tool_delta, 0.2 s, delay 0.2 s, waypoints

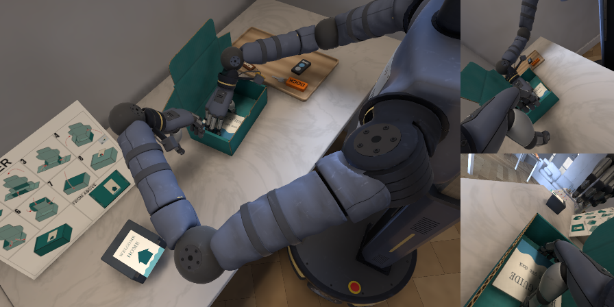R -120 793 617, -4 100 -3, -51 -5 -86, 96, tips 15 -16 121, 21 100 125, 4 101 125, -13 101 122, -27 95 107. L -193 643 454, 1 100 0, -65 1 -76, 54, tips 15 -12 125, 21 -81 125, 4 -81 126, -12 -81 121, -28 -84 110. Base. Camera 811, -11 84 53, 99 13 0

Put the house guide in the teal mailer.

R500499500500500500500t500497499i500505499m500506500r500505500l500504498 L500501500500501499499t500500500i500501500m500500500r500501500l500500500 B500500500
